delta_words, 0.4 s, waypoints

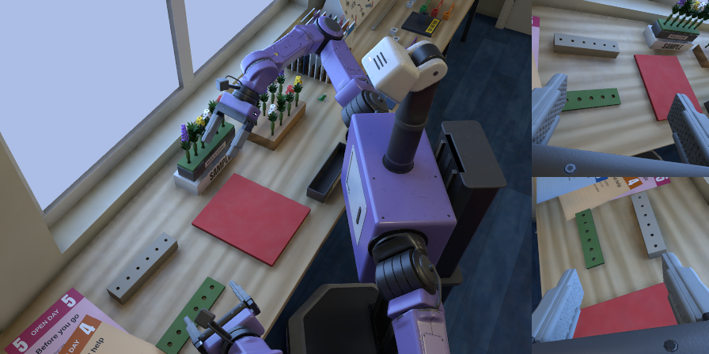R -108 913 887, -47 62 -63, -77 6 64, 74. L -92 889 443, -41 49 77, 78 -25 58, 94. Base. Camera 1225, 0 76 65, 100 -1 0

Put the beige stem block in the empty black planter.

R left 107 down 96 near 85 tipaway 4 ccw 6 tipright 3 L right 0 tipaway 0 B500500500
